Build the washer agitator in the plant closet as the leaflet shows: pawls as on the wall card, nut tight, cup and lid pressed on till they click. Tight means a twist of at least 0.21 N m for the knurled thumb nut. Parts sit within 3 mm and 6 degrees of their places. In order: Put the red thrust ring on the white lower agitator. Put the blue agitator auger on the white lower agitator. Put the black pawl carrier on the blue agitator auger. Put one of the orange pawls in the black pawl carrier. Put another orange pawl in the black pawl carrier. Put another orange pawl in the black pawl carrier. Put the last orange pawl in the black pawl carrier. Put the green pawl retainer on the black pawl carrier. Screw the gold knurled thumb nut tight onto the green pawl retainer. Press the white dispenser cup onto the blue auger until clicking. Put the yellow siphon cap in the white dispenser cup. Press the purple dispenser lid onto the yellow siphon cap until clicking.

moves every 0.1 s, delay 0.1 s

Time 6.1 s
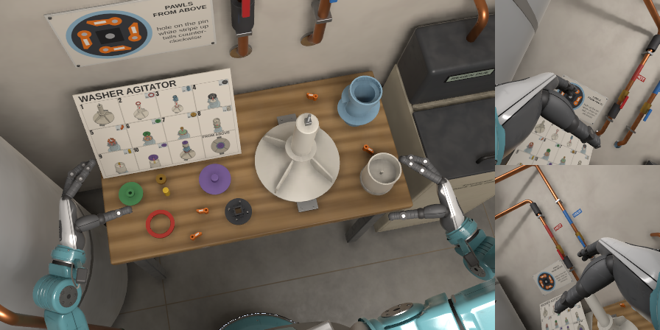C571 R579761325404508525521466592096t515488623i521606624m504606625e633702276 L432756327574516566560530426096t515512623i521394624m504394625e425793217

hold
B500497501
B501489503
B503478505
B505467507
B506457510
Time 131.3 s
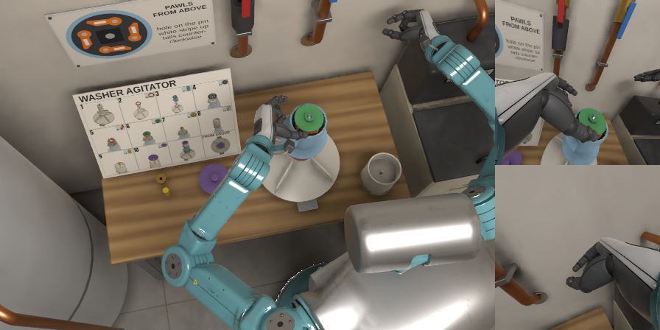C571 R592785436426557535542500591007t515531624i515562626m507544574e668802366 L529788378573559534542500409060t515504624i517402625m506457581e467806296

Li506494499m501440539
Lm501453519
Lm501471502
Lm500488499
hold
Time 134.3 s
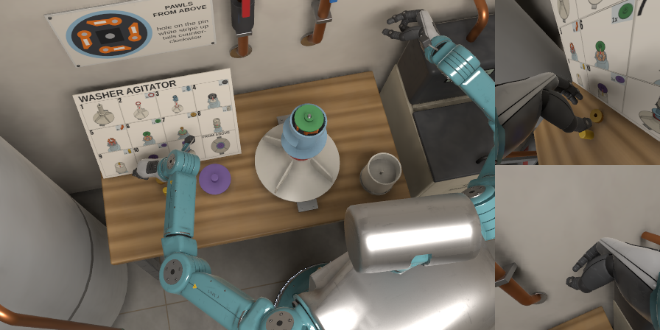C571 R592785436426557535542500591007t515531624i515562626m507544574e668802366 L437866368501600504599500487042t515482625i524424625m507425625e465810290

hold
L501500500500500500500
hold
hold
L503506503
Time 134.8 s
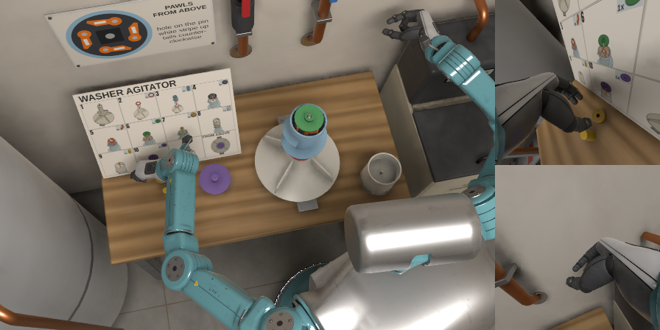C571 R592785436426557535542500591007t515531624i515562626m507544574e668802366 L435868367500600501600500491042t515482625i524424625m507425625e467810292

L506512505
L508516506
L507517506499500500500
L505516505
L503514503
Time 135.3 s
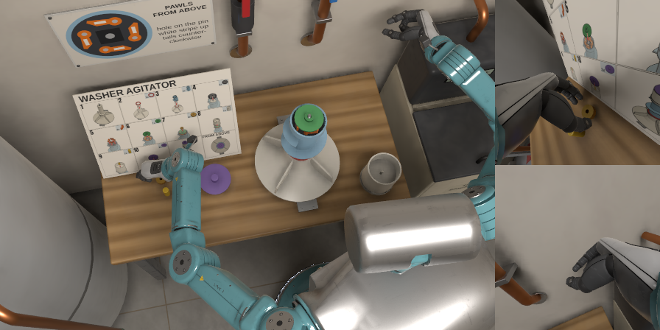C571 R592785436426557535542500591007t515531624i515562626m507544574e668802366 L438875370500600499600500491042t515482625i524424625m507425625e471812295

L501512500
L500509500
L499505500
hold
L500500500
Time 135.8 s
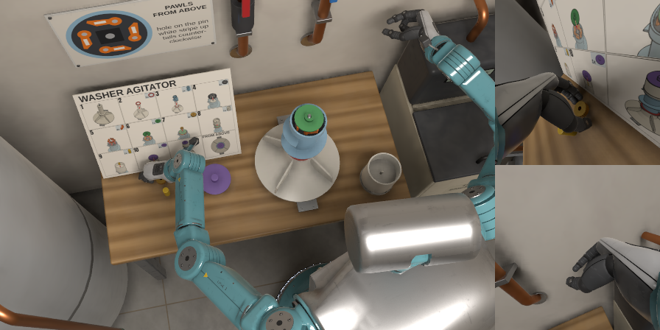C571 R592785436426557535542500591007t515531624i515562626m507544574e668802366 L438879370500600500600500491042t515482625i524424625m507425625e474813297

Lt500497500i500503500m500503500
Lt500495500i500505500m500505500
Lt500495500
Lt500495500i500505500m500505500
Lt500495500i500505500m500505500
Lt500495500i500505500m500505500
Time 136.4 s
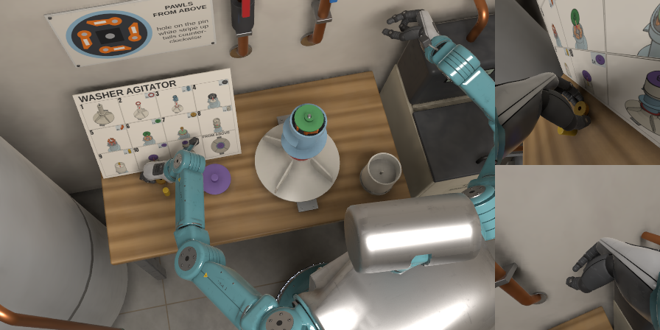C571 R592785436426557535542500591007t515531624i515562626m507544574e668802366 L438879370500600500600500491031t515476625i524430625m507431625e473813297

Lt500495500i500505500m500505500
Lt500500499i500505500m500501500
Lt500498500i500501500m500501500
Lt500494499i500501500m499503499
Lt501490498i500501499
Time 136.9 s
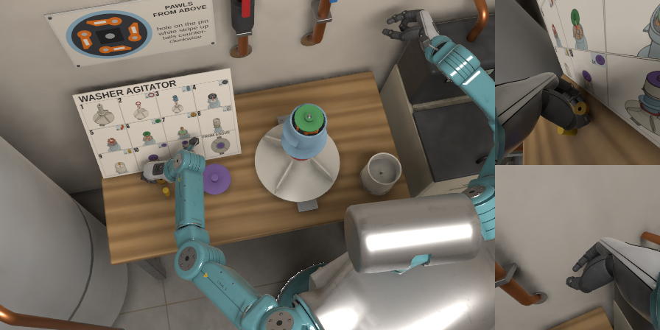C571 R592785436426557535542500591007t515531624i515562626m507544574e668802366 L438879370500600500600500491025t515475625i524435626m507434626e473813297

Lt501492498
Li499504499m500504499
hold
Lt500494499
hold
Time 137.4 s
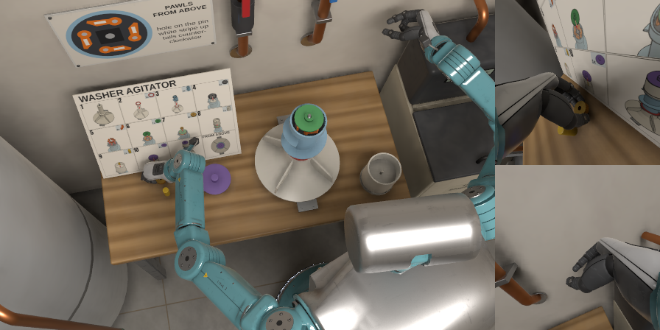C571 R592785436426557535542500591007t515531624i515562626m507544574e668802366 L438879370500600500600500491023t515473624i524435626m506434626e473813297

hold
L500492500
L501483500500501500500
L502477498500508500500
L505475496500515500500
